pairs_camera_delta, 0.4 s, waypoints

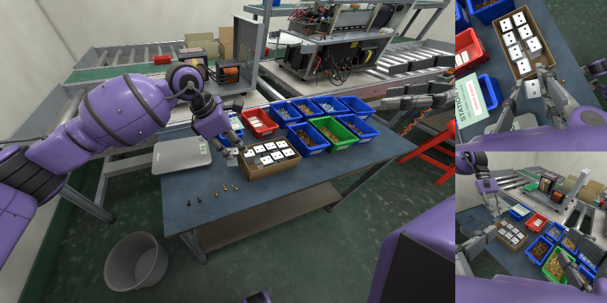R 355 -135 349, -68 -10 73, 64 -56 52, 128. L 22 -14 503, 47 56 68, 12 73 -68, 31. Camera 471, 0 -68 -74

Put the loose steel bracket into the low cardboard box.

R: position x=+0 y=+0 z=+0 grip=+1 | L: position x=+55 y=-20 z=-44 rotation rx=-0.1 ry=-6.4 rz=-7.0 grip=-6
